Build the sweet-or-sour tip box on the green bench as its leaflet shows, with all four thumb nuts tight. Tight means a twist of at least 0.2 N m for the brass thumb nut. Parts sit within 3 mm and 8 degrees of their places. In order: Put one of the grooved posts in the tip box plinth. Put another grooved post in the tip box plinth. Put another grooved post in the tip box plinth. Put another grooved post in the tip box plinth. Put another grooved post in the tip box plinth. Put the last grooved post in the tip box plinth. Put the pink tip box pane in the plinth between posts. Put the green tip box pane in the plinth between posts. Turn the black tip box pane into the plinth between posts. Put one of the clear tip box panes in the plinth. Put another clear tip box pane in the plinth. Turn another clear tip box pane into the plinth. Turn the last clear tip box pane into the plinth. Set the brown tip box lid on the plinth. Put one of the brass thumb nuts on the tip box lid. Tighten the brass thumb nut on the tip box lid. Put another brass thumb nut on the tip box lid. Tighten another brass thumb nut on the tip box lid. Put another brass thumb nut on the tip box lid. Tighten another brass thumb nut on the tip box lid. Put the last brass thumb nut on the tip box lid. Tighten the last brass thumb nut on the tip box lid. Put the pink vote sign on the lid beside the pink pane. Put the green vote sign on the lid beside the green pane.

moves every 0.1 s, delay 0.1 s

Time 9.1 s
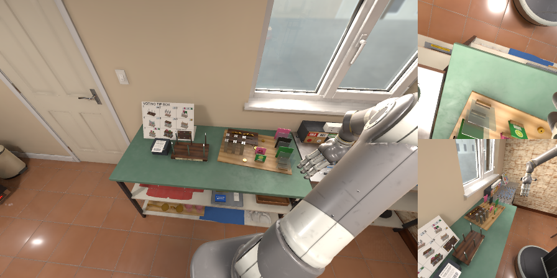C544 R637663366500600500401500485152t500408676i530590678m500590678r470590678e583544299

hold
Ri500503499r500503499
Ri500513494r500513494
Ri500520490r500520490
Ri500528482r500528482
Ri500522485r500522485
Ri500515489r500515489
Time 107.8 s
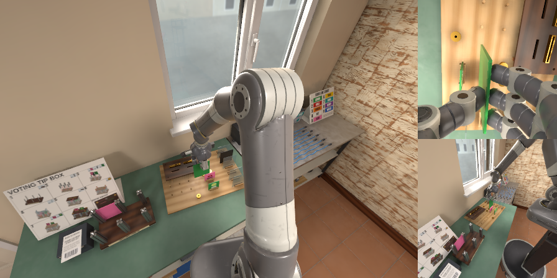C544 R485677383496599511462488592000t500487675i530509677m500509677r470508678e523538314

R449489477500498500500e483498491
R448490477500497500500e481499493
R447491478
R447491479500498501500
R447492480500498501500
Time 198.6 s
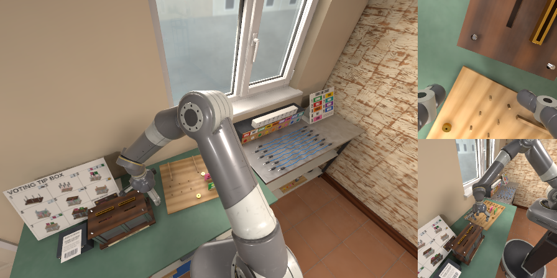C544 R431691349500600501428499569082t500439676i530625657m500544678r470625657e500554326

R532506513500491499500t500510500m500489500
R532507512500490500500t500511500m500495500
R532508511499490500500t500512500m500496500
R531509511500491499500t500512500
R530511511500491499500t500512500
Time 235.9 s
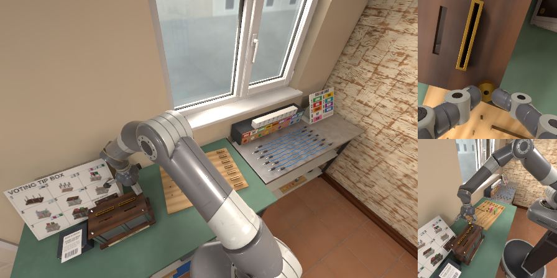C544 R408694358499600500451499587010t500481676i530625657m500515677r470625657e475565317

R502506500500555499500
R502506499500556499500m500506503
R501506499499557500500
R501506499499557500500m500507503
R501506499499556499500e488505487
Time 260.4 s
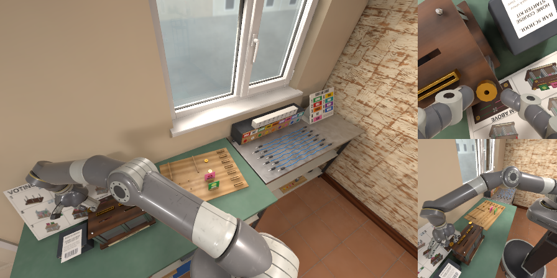C544 R359692332499600500400499508031t500472676i530619662m500526678r470619661e452596309

Ri500503497
Rr500501499
hold
hold
R500500500500480500500t500505500m500492500
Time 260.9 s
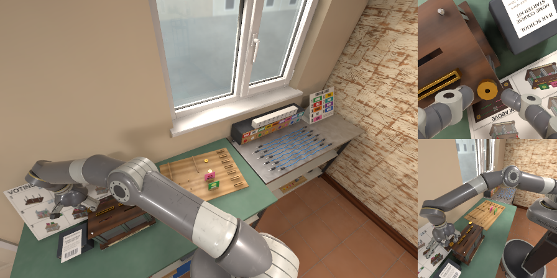C544 R359691332500600500400500508032t500472676i530624657m500526678r470622659e452596309

R500500500500459500500m500490500
R501500500500453500500m500495500
R501499500500453500500t500505500m500495500e502505508
R500499500501453500500t500505500
R500500501501453500500
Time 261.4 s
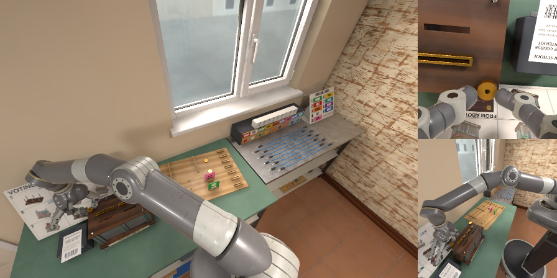C544 R359691332500600500423499436018t500477676i530624657m500518678r470620661e453597312

R500500500500453500500t500504499i500499501m500494498r500504496
R500500500500453500500t500501500i500501500m500499500r500505495
R500500500500452500500t500504499i500498502m500494498r500504497
R501500500500452500500t500501500i500501500m500502501r500505496
R501500500500453500500r500505496e502507508
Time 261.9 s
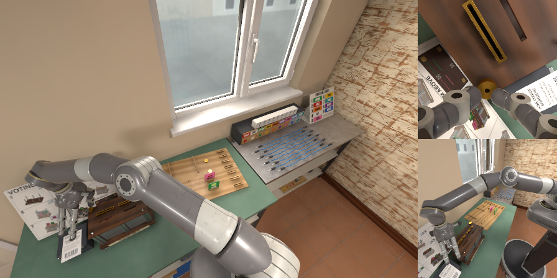C544 R359691332500600500496500400010t500481675i530625657m500514677r470620661e453598313

R500502500500464500500e503511510
R500507501500484500500t500499501
R500508500500509500500r500501499e498501497
R500505499501534500500m500501501e493491486
R499504500500548500500m500502501e492488481
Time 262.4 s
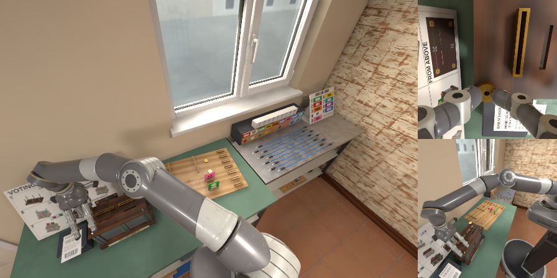C544 R359693332500600499533499405010t500481676i530625657m500515677r470624657e453600314

R499504501500550500500e494492485
R499504501500549500500m500503502e496497492
R500504501500550500500e497499496
R500504501500550500500m500503502
R500504501500551499500
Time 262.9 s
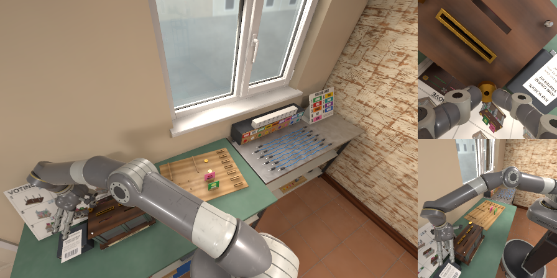C544 R359693332499600499442499418011t500481676i530625657m500515677r470625657e451596309

R500504501500551499500m500504503
R500504501500550500500
R501504501500551500500
R501504501500551499500m500505503
R501505501500551499500
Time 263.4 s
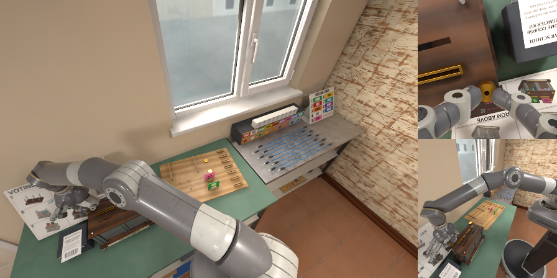C544 R359692332499600499400499492011t500481676i530625657m500515678r470625657e450595306

R501503501500543499500m500505502
R501499501500523499500
R501497501500499500500m500505502
R500497501500473500500
R500497500500456500500m500498499
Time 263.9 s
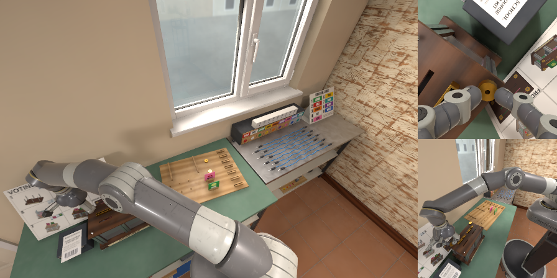C544 R360692333500600500408500539015t500481676i530625657m500520680r470625657e450594304

R500499499500451500500m500497498
R500499500500450500500m500497498
R501500500500450500500m500498499
R501500500501451501500
R500500500500451501500
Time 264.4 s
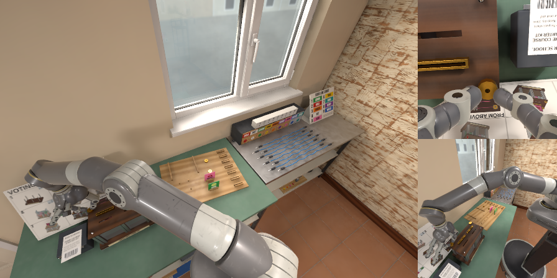C544 R359691332500600499415500447013t500481676i530625657m500517678r470625657e451595307

R500499500500451500500
R500500501500451500500
R500501500500452500500
R501500500501453500500
R501500500501453500500e505507513
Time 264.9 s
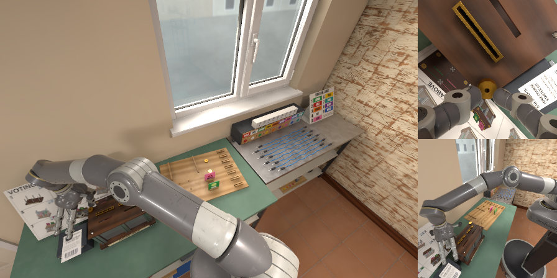C544 R359691332500600499485499401012t500481676i530625657m500517678r470625657e452596309

R500500500500455500500e507514519
R500504501500471500500
R500508500500492500500
R500506498500517500500e497499495
R500505500500538500500e494493487
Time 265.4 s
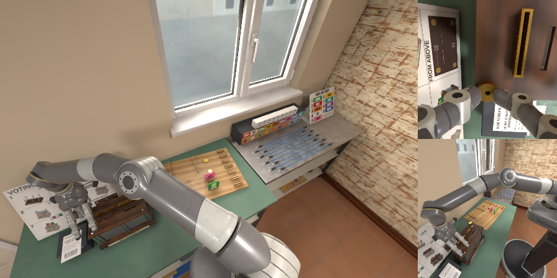C544 R359693332500600500545500411012t500481676i530625657m500516677r470625657e454600315

R499504500500547500500e494492485
R499504500500549500500m500502502
R500504501500550500500
R500504501500550500500t500501499
R500504501500550500500m500502502
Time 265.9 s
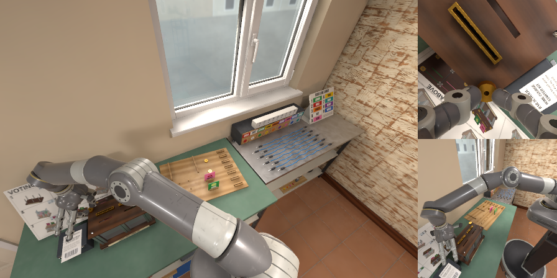C544 R359693332500600500464500407011t500481676i530625657m500516677r470625657e451597309

R500504501500551499500
R500504501500551499500m500503502
R501504501500551500500
R501504501500551500500
R501504501500551499500m500504502
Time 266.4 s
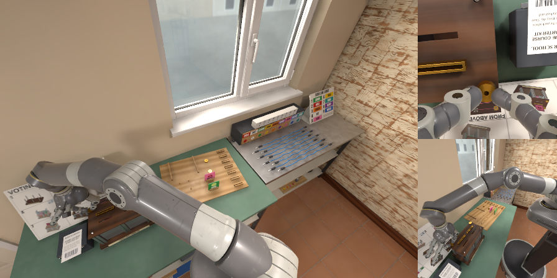C544 R359693332499600500403499477010t500482675i530625657m500515678r470625657e450595306

R501504501500550499500t500499501
R501502501500539500500
R501498501500519500500m500504502
R501496501500494500500
R500496500500469500500
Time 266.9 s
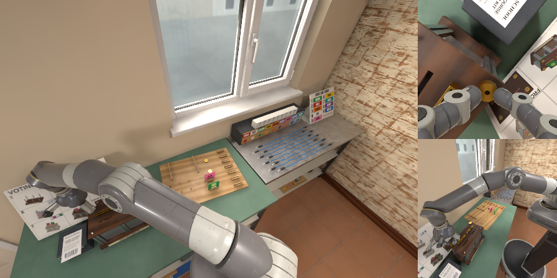C544 R359692332500600500412500548014t500481676i530625657m500518679r470625657e450594304

R501498500500454500500m500498499
R501500500500450500500
R500500500500451500500
R500499500500451500500
R500499500501450500500
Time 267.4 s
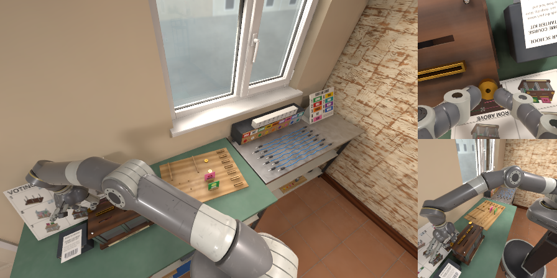C544 R359692332500600499404499470013t500481676i530625657m500517679r470625657e451595306

R500500500501450500500
R500500500500451500500
R500500500500452500500
R501500500500452500500
R501500500500452500500e503505509
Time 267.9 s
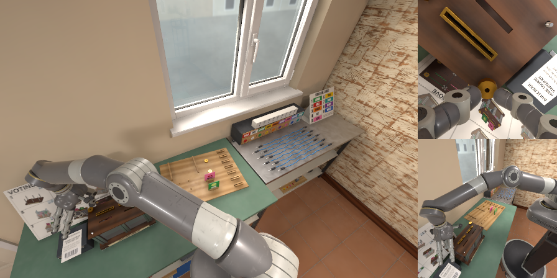C544 R359691332500600500470500405013t500481676i530625657m500517679r470625657e452596309

R500501500500453500500e505510514
R500501500500458500500e506513517
R500499501500475500500
hold
hold
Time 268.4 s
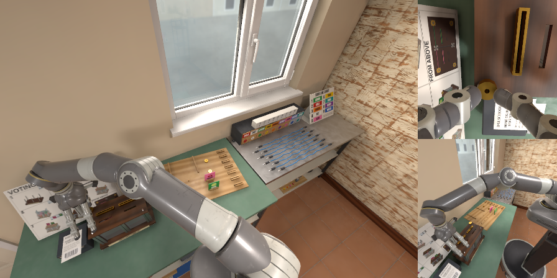C544 R359692332500600500546500411013t500481676i530625657m500517679r470625657e454600315

hold
R500505500
R500508500500504500500
R500507499500520500500e497497493
R500504500500538500500t500501500e494491485
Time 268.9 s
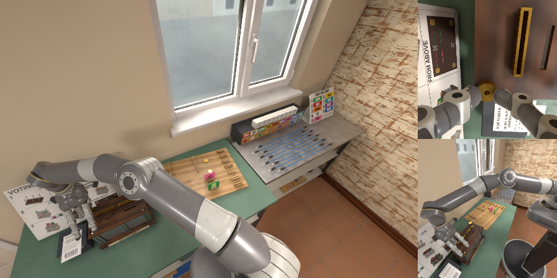C544 R359693332500600499544500410013t500481676i530625657m500517678r470625657e454601315

R500503500500547500500e495492487
R500503500500548500500m500499500
R501503501500548500500m500499500
R501503500500550500500
R501503500500550499500
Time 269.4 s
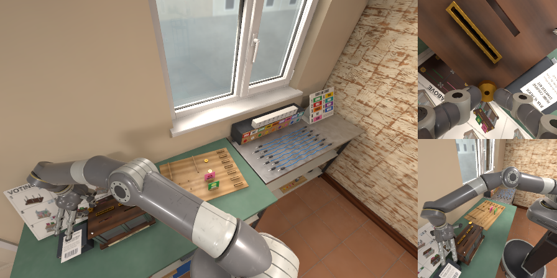C544 R359693332499600500453500412013t500481676i530625657m500517678r470625657e451596309

R501503500499550499500t500501499
R501503500500550500500
R501503500500550500500m500498499
R501503500500550500500
R501503500500550500500
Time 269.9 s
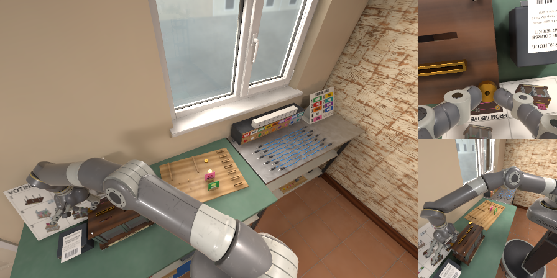C544 R359693333500600500402500479013t500481676i530625657m500518678r470625657e450596306

R501502500499550500500t500500499m500499500
R501499500499537500500t500502499i500498501m500495498r500498501
R500495500500516500500t500504499i500494505m500492498r500495504
R501494500500490500500i500493506r500493506
R501496500500466500500t500504499i500494505m500494498r500493505
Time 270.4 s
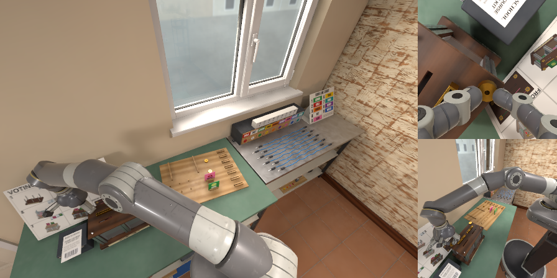C544 R359692332499600500412500548009t500482675i530622659m500515677r470622659e450594304

R500499500500454500500t500497502i500505496m500504502r500504497
R500500500500451500500
R500500500501450500500i500506495
R501499500501450500500t500498500r500502498
R501500500500451500500
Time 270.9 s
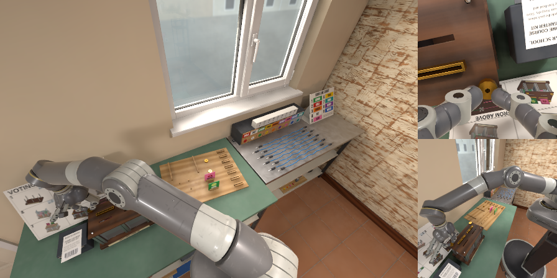C544 R359691332500600500409500459011t500482676i530624657m500516678r470625657e451595307

R500500501500451500500
R500500501500451500500r500502498
R500500499500451500500
R500500500500452500500
R500500500500453500500e503506509
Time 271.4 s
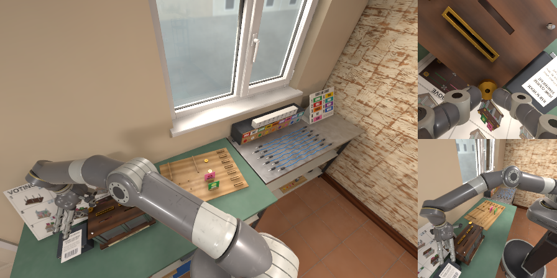C544 R359691332500600500472499404011t500481676i530625657m500516678r470622659e452596309

R501500500500453500500e506509516
R500501500500459500500e506513516
R500505500500478500500
R500508500500500500500
R500506500500524500500e496495490
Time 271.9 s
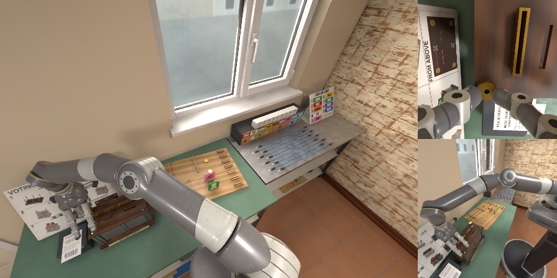C544 R359693332500600499545499411012t500481676i530625657m500516678r470622659e454601315

R500504500500542500500e494489483
R499504500501548500500m500502501
R500504501500549500500
R500503501500549500500
R500503501500550499500t500501501
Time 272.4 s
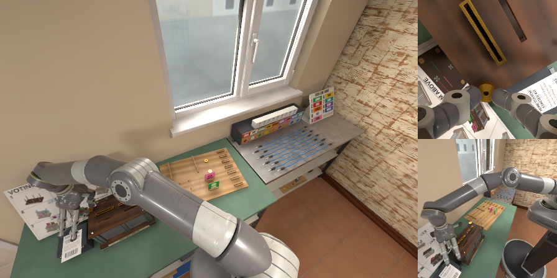C544 R359693332499600499467499405012t500481675i530625657m500516677r470622659e451597310

R500504501500551499500m500502502
R500503501500550500500
R500503501500550500500
R500504501500551500500
R501504500500551500500
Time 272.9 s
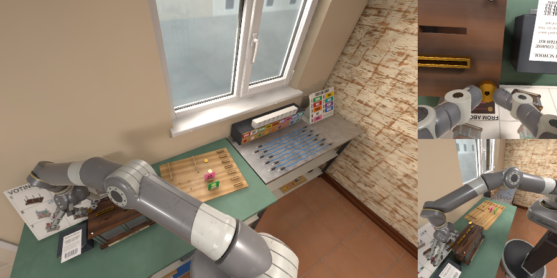C544 R359693332500600499404499473012t500481676i530625657m500516678r470622659e450596306

R501504500500551499500m500502501
R501503501500550499500
R500500501500533500500
R501496500t500500499
R501495500500486500500
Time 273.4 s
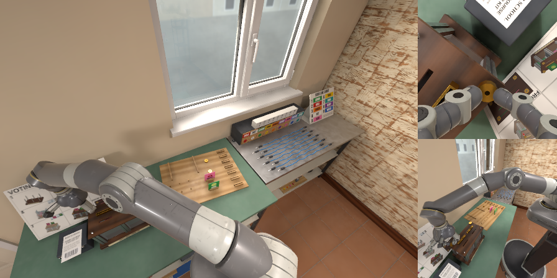C544 R359693332500600500412500547012t500482676i530625657m500517678r470622659e450595304

R500497500500463500500m500499500
R500499500500452500500m500499499
R500500501500450500500
R501500501500450500500m500499499
R501500500500450500500
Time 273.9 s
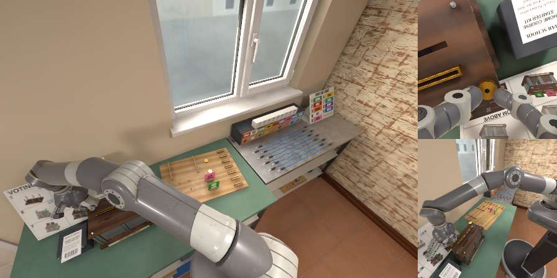C544 R359692332500600500401500483012t500482675i530625657m500517678r470622659e451595306

R500499499500451500500
R500500500500451500500
R500500501501451500500
R500500500500452500500
R500500499500452500500
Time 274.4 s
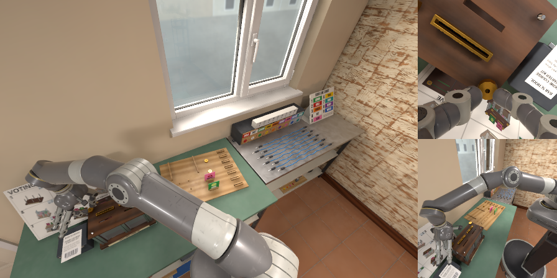C544 R359692332500600500458500409011t500482675i530625657m500517678r470622659e452596308

R501500500500453500500e504504509
R500500500500453500500e507511517
R500500501500462501500e506510517
R500500501500482500500
R500499499500496500500
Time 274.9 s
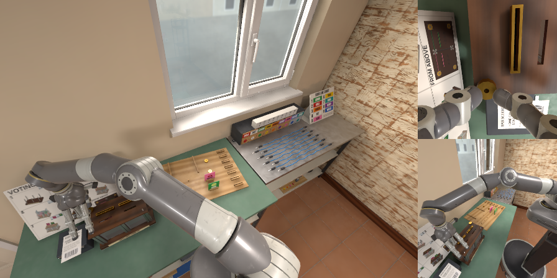C544 R359692332500600500542500409011t500482675i530625657m500517678r470622659e454599315

hold
hold
hold
R500504500
R500508500500503500500
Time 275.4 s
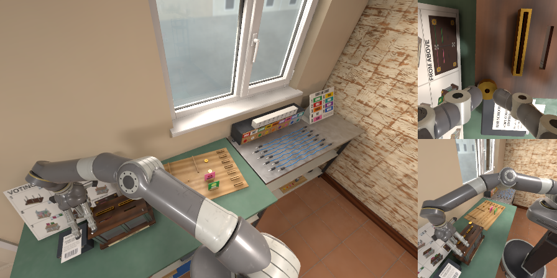C544 R359692332500600500546500411011t500482675i530625657m500517678r470622659e454600315

R500507500500520500500e497498493
R500504500500539500500e494491485
R500503500500547500500t500499501m500500501e494493488
R500503500500548500500
R501503501500549500500
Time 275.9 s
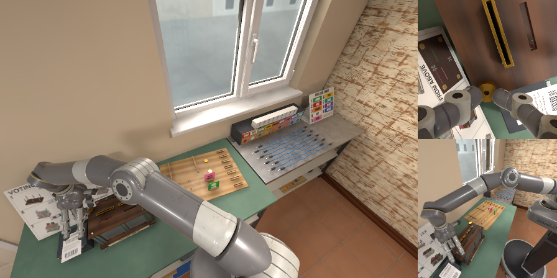C544 R359693333500600500498500400012t500482675i530625657m500517678r470622659e452598311

R501503500500549499500
R500503500500550499500
R501503501500550500500
R501503500500550500500
R501503500500550500500
